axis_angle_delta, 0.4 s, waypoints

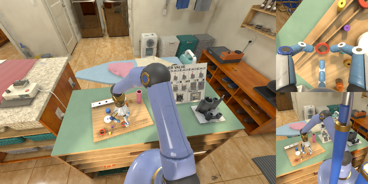R 442 179 33, -24 -6 -97, 89 39 -24, 48, tips 0 -32 132, 27 16 132, -28 16 133. Base. Camera 20 140 749, 69 -9 -72, -13 -99 0

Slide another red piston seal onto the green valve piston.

position: -0.2 -0.1 -2.0; rotation: -0.27 0.49 -0.83 0.1; gripper: 4.8; thumb: 0.0 0.0 0.1; index: 0.0 0.0 0.0; middle: 0.0 -0.1 0.0
base: 0.0 0.0 0.0
